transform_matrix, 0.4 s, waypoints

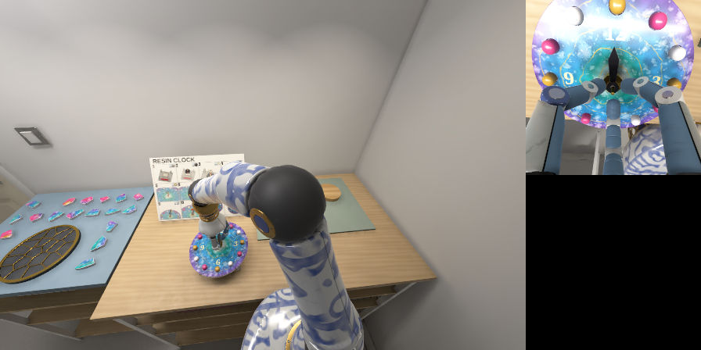R 385 273 108, 0 0 -100, -43 -90 0, 21, tips 0 -19 147, 16 9 147, -16 10 147. Base. Camera 25 143 704, 77 -8 -64, -10 -99 0
matrix: 0.902 -0.432 0.005 0.385 -0.432 -0.902 -0.002 0.273 0.005 0.000 -1.000 0.108; gripper: 0.021; thumb: 0.000 -0.019 0.147; index: 0.016 0.009 0.147; middle: -0.016 0.010 0.147
base: 0.000 0.000 0.000

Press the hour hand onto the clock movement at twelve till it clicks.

matrix: 0.963 0.270 0.005 0.385 0.270 -0.963 0.000 0.274 0.005 0.001 -1.000 0.108
